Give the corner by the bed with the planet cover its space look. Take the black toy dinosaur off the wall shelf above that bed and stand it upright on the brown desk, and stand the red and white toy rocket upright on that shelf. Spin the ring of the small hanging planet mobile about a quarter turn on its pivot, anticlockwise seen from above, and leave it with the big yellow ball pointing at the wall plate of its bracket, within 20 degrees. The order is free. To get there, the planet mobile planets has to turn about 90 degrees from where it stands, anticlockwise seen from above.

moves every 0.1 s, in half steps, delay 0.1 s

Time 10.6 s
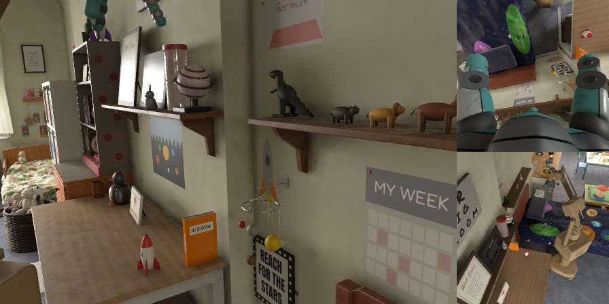C511 R449470428500600500525500597133t500420620i570540620m430540620e368478421

hold
R502504504500498498500
R505514512500496496500
R513528527500490494500
R522542543500484490500
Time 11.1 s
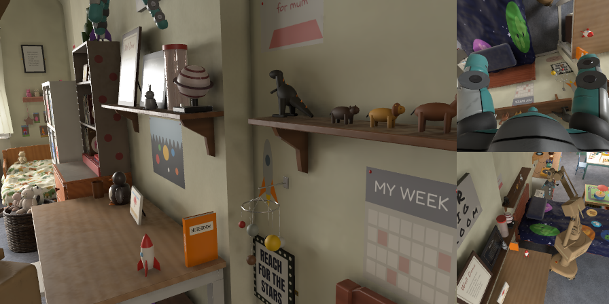C511 R450472430502600500523500597133t500420620i570540620m430540620e366477422

R531556556501478484500
R535568564501476482500
R537574568501474480500
R538574572501472480500
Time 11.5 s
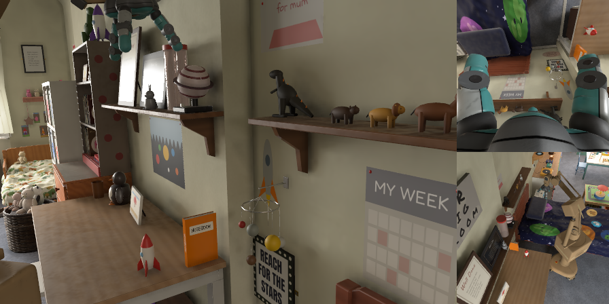C511 R456484441512599501507498600133t500420620i570540620m430540620e356474423

R538574572501472480500
R538574572501474480500
R539576570501474480500
R540576572499472478500
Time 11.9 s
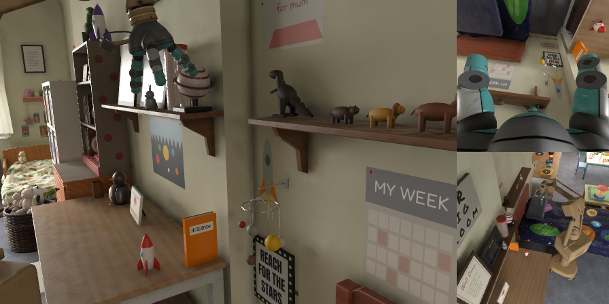C511 R464500456525597505487498599133t500420620i570540620m430540620e350473423

R540574572499472478500
R540574572499474480500
R539574570499474480500
R541576570499474478500
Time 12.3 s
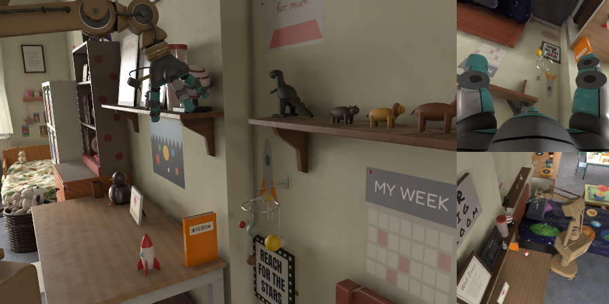C511 R473516471538592510468502595133t500420620i570540620m430540620e351473425

R540576572499474478500
R538576572499474478500
R540574572499476478500
R541574570499476478500
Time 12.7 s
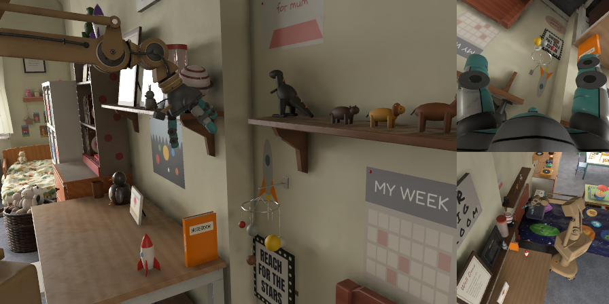C511 R481532486549585517452510587133t500420620i570540620m430540620e356475429

R541576570497476478500
R540576572497476478500
R540576572497476478500
R540576572497476478500
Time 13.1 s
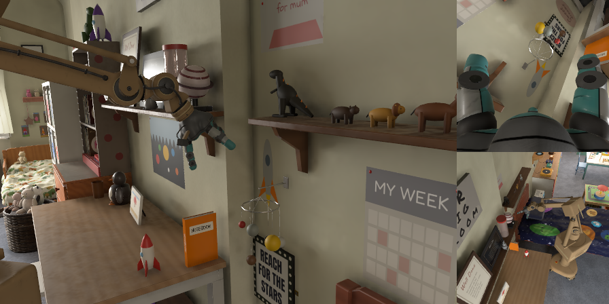C511 R489548501558578525440520578133t500420620i570540620m430540620e365478435

R541576570497478478500
R541576570499478478500
R537570566499480478500
R533562558497482480500
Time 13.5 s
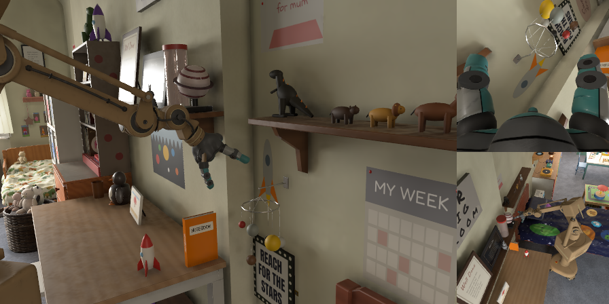C511 R497564516565568534433531567133t500420620i570540620m430540620e376486444

R526548545497486484500
R518534533498490490500
R509518516500494494500
hold
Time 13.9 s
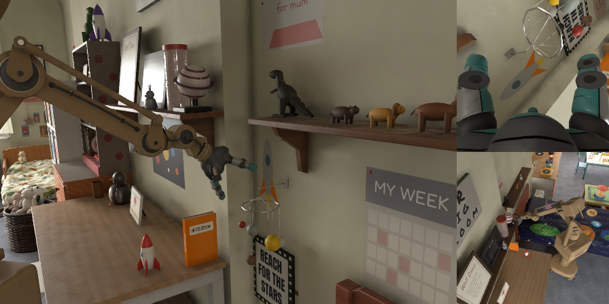C511 R502573524568562538430539560133t500420620i570540620m430540620e384494451

R500500500
hold
hold
R508500504
R518500509
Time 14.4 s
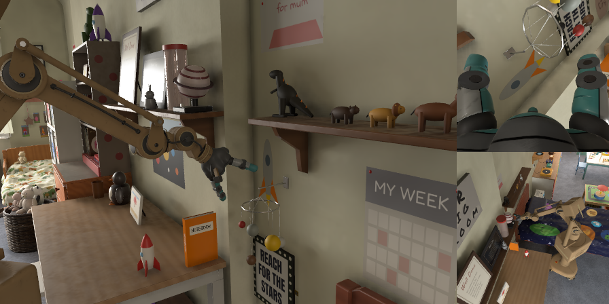C511 R503574525568562539430540560133t500420620i570540620m430540620e385494451

R533504520
R549506528
R558508535
R560508535
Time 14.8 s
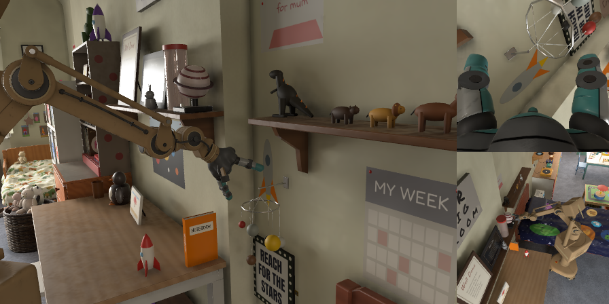C511 R509575528568562539430539560133t500420620i570540620m430540620e389499454

R551516531
R541524524
R529532517
R521536511
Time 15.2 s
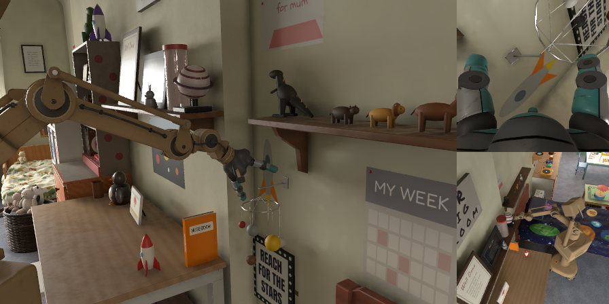C511 R520578535568562539430539560133t500420620i570540620m430540620e397510459

R510528498
R499514486
R493504476
R493500472
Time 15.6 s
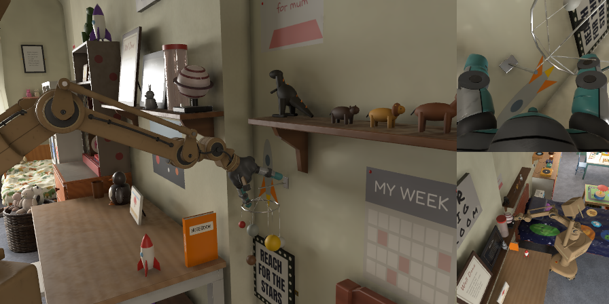C511 R523584535568562539430539560133t500420620i570540620m430540620e400514460

R499500470
R503498470
R507498472
R509498474
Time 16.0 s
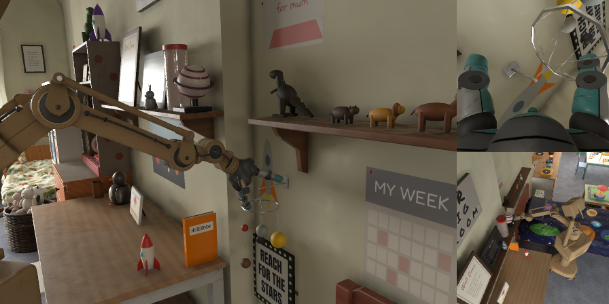C511 R522584529569561539430539560133t500420620i570540620m430540620e399512457

R513500475
R517500477
R521498481
R521498485
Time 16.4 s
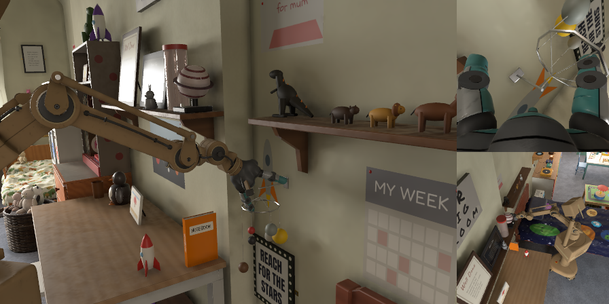C511 R525584524568561539430539560133t500420620i570540620m430540620e401512455

R517498489
R512494491500502500500
R506486494
R498480498
